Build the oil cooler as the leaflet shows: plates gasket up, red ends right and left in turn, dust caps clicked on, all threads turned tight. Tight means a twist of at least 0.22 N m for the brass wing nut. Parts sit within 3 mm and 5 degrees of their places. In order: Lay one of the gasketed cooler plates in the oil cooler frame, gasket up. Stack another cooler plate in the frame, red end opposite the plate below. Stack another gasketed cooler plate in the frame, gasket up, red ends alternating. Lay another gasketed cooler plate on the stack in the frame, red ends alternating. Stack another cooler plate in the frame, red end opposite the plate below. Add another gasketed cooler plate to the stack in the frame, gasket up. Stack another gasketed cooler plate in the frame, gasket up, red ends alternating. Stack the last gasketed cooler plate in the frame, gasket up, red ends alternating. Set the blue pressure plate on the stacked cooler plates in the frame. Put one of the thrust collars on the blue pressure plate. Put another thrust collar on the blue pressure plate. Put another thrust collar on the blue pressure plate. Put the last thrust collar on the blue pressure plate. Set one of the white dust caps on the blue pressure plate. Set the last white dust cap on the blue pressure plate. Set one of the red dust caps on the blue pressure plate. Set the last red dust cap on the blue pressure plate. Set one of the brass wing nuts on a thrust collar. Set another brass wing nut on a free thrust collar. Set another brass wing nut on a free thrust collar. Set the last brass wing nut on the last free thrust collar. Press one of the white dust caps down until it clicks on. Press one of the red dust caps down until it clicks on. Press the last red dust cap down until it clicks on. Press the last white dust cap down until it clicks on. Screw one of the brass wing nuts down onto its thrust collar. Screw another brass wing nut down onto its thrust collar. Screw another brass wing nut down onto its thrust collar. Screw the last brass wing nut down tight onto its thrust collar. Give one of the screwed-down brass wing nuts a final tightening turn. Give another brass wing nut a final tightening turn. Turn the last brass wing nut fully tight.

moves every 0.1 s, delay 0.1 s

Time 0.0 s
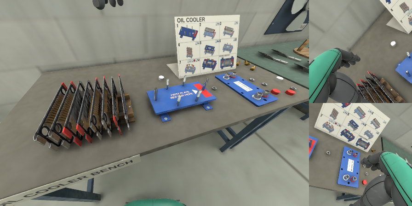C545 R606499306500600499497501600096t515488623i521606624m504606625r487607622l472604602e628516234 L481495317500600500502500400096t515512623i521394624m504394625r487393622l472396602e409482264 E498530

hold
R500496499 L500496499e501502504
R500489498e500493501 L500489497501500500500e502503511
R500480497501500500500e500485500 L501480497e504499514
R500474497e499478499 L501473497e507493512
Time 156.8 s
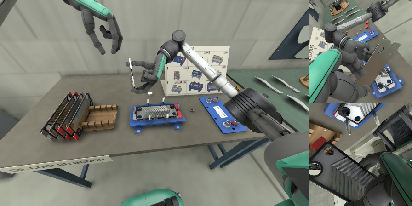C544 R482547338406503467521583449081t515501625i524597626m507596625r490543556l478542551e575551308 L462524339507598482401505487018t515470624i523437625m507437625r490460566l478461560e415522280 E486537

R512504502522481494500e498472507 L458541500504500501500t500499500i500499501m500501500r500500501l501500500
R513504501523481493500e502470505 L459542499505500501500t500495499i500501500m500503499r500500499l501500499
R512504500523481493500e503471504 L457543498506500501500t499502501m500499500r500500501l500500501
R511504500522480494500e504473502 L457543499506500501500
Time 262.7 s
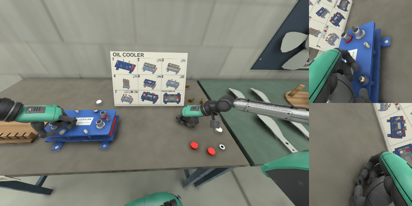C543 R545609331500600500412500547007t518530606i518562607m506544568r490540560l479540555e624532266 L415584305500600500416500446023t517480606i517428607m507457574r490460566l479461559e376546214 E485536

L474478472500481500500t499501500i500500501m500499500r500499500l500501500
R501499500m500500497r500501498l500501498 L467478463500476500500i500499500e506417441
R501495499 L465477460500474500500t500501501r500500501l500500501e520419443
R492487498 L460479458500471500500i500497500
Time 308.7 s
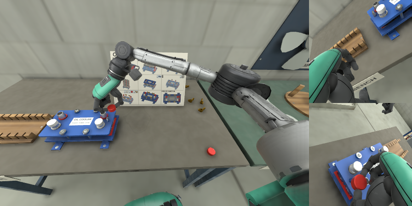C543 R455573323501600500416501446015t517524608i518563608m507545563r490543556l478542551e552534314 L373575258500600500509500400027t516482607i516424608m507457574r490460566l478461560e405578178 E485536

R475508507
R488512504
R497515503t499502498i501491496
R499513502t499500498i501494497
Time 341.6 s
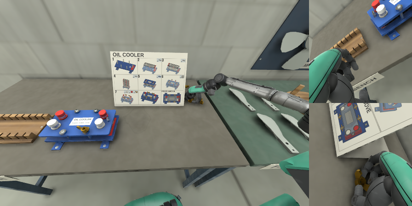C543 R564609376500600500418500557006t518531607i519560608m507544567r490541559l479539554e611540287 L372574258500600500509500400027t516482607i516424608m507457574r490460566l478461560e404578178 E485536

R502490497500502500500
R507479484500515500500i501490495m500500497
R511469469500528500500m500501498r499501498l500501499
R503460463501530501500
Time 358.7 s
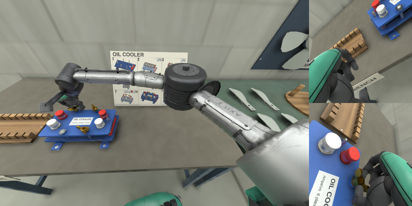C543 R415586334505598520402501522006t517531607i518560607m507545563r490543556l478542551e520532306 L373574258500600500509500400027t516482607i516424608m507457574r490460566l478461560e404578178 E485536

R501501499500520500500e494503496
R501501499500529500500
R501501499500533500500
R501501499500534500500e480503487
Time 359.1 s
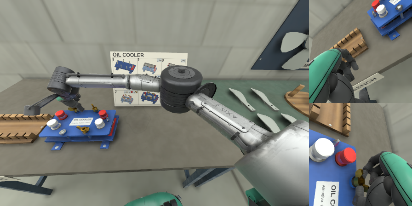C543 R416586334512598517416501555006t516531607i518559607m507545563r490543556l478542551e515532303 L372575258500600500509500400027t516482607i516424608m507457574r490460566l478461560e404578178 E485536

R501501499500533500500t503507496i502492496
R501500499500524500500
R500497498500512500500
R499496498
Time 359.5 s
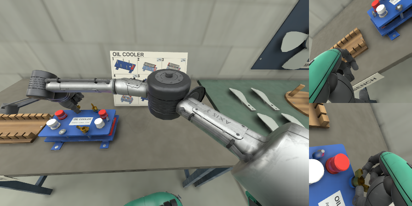C543 R417586333516598512439501579005t516532607i519559607m507545563r490543556l478542551e509533299 L373574258500600500509500400027t516482607i516424608m507457574r490460566l478461560e404578178 E485536

hold
hold
R499498499t501505497i500495497
R499500499t500502499i500498499
Rt500499500i500501500
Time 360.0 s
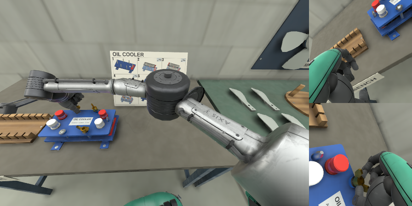C543 R417586333516598512440500580005t516532607i519559607m507545563r490543556l478542551e509533299 L373574258500600500509500400027t516482607i516424608m507457574r490460566l478461560e404578178 E485536

Rt500498500i500501500
R499498499t500497500i500502500
R499495499t501497501i500502500
R500488499t501494500i500507500m500499502r500499502l500499501
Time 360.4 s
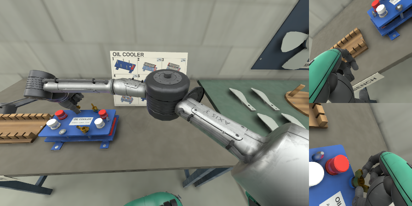C543 R417585333516598512440501580010t516528608i519562607m507545563r490543556l478542551e509533298 L373574258500600500509500400027t516482607i516424608m507457574r490460566l478461560e404578178 E485536

R505482501t501491500i499510500m500499506r500499504l500499502
R526479506500502501500t500494499i498509500l501498505
R550480511500505502500t500497499m500500506r500499506l501499503
R565487513499506503500t500500499m499500506r500500504l501498505
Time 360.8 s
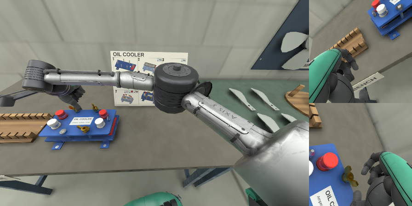C543 R423578335516598512441500581021t517521607i517571607m507544568r490542560l478541554e514530302 L373574258500600500509500400027t516482607i516424608m507457574r490460566l478461560e405578178 E485536

R569495512499506502500r500500503l500499504e566499526
R570501511499506502500r500500502l500499504e567501519
R569503510499506502500r500500502e567502512
R570505510498506502500m500500501e567505506
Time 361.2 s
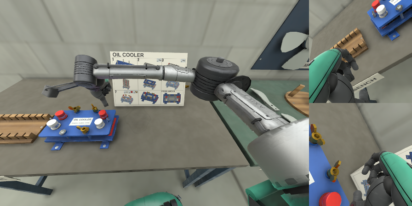C543 R455577340512599510449497586022t517521607i517572607m506544574r490541564l478539559e548530314 L372575258500600500509500400027t516482607i516424608m507457574r490460566l478461560e405578178 E485536

R571504510498506502500r500499501e567504499
R571505511498506502500r500499501e567504492
R570503511498507502500e564502486
R570504511498507501500e563502480
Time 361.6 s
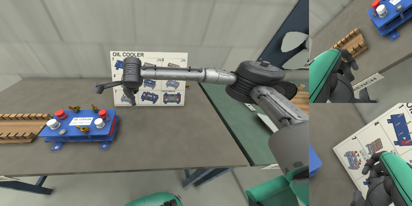C543 R483578344508599507457497590022t517521607i517572607m506544574r490540566l478539559e576532311 L372574258500600500509500400027t516482607i516424608m507457574r490460566l478461560e404578178 E485536

R569504512498506501500e561502474
R569503513499506502500e558501468
R569503513499506502500e553500464
R569503513498506502500e549499460
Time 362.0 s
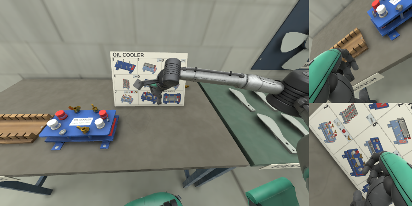C543 R512580349506600505465497594022t517521607i517572607m506544574r490540566l478539559e600532298 L372575258500600500509500400027t516482607i516424608m507457574r490460566l478461560e405578178 E485536

R568503514498506502500
R568503514498506502500
R568503514499506502500
R566504517499506502500
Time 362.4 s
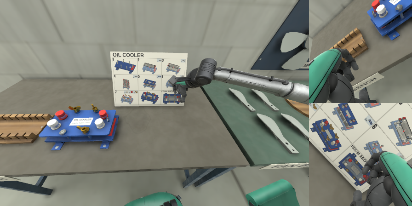C543 R541581354503600502474499596022t517521607i517572607m506544574r490540566l478539559e616532280 L372575259500600500509500400027t516482607i516424608m507457574r490460566l478461560e405578178 E485536

R563506522499505502500
R559509530499504501500
R555511537499503501500
R551513542500503500500
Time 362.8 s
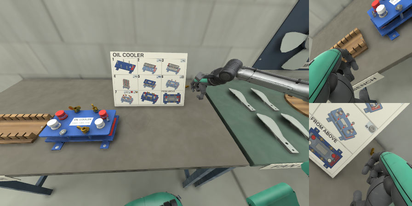C543 R566585366500600500480500598022t517521607i517572607m506544574r490540566l478539559e621532273 L372575259500600500509500400027t516482607i516424608m507457574r490460566l478461560e405578178 E485536

R547513544500502500500
R541513540500501500500
R535510535500501500500e490502517
R526508526501501500500e491500515
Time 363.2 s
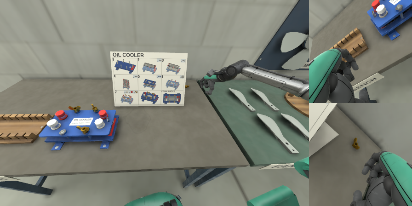C543 R583590381500600500482500598022t517521607i517572607m506544574r490540566l478539559e618533277 L372575258500600500509500400027t516482607i516424608m507457574r490460566l478461560e405578178 E485536

R518505519501501500500
R509503509
R502501503
hold
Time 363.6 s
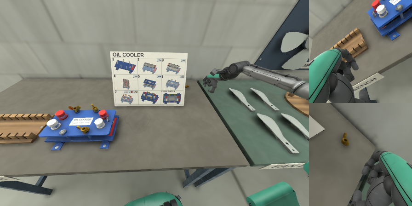C543 R589592387500600500483500598022t517521607i517572607m506544574r490540566l478539559e615533282 L372574258500600500509500400027t516482607i516424608m507457574r490460566l478461560e404578178 E485536

hold
hold
hold
hold
Re500506499
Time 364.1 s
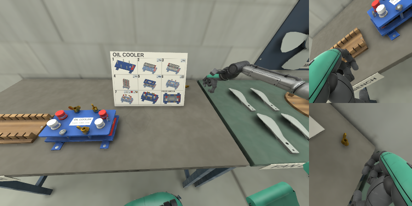C543 R589592387500600500483500598022t517521607i517572607m506544574r490540566l478539559e615533282 L372574258500600500509500400027t516482607i516424608m507457574r490460566l478461560e405578178 E485536

hold
Re500510499
Re499513500
hold
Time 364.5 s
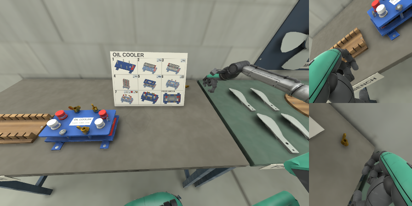C543 R589592387500600500483500598022t517521607i517572607m506544574r490540566l478539559e615538282 L373574258500600500509500400027t516482607i516424608m507457574r490460566l478461560e405578178 E485536

Re499509499
R500500500e499512498
Re498513500
R501502507500502500500
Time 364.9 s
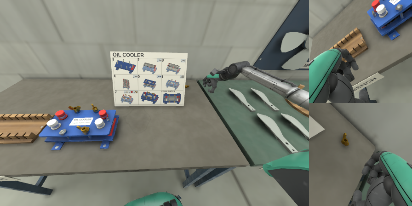C543 R589592387500600500483500598022t517521607i517572607m506544574r490540566l478539559e614542282 L373575258500600500509500400027t516482607i516424608m507457574r490460566l478461560e405578178 E485536

R503506522500507501500
R504509535500510501500
R503512539500512501500
R503512539500512501500
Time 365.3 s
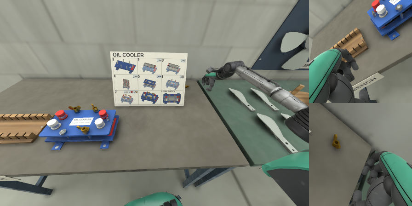C543 R591595399498600500495500600022t517521607i517572607m506544574r490540566l478539559e605547292 L372574258500600500509500400027t516482607i516424608m507457574r490460566l478461560e404578178 E485536

R502511538500512501500
R500509535501510500500
R496508530501509500500
R492507523501507499500
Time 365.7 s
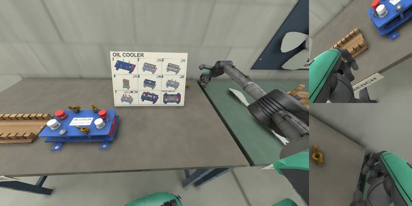C543 R591600414496600500510501600022t517521607i517572607m506544574r490540566l478539559e586546306 L372574258499600500509500400027t516482607i516424608m507457574r490460566l478461560e405578178 E485536

R488505517501505499500
R485503511501504499500e454481517
R481501506e482496506
R477501502e509513497
